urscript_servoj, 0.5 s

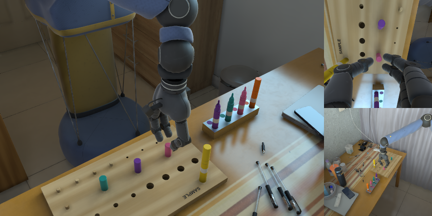R joints 113 18 -128 82 -64 28 -30, 882 -124 88, -5 -1 -100, -100 -4 5, 23, tips 0 -23 176, 15 23 178, -15 22 178. Torso joints 553. Base. Camera 1369 -461 686, -65 42 -64, 54 84 0
servoj([1.9794, 0.3147, -2.2373, 1.4383, -1.1230, 0.4887, -0.5228])
rq_move(216)
set_thumb([0.000, -0.023, 0.176])
set_index([0.015, 0.023, 0.178])
set_middle([-0.015, 0.022, 0.178])
set_torso([0.553])
set_base([0.000, 0.000, 0.0000])

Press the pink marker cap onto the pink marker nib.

servoj([1.9646, 0.3161, -2.2265, 1.4334, -1.1293, 0.4762, -0.5265])
rq_move(214)
set_thumb([0.000, -0.025, 0.176])
set_middle([-0.015, 0.023, 0.178])
set_base([0.000, 0.000, 0.0001])
